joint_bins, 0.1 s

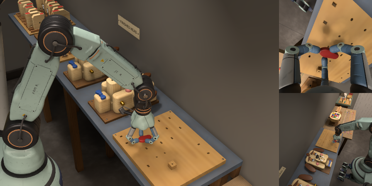R joints 16 12 116 3 45 -26, 392 -110 49, 0 0 -100, 99 14 0, 29, tips 0 -23 131, 20 9 132, -21 9 133. Torso joints 275. Base. Camera -17 -933 957, 35 73 -59, 91 -42 2

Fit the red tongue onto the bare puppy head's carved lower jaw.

120 120 126 126 137 137 27 128 128 128 128 128 128 128 128 128 128 128 128 128
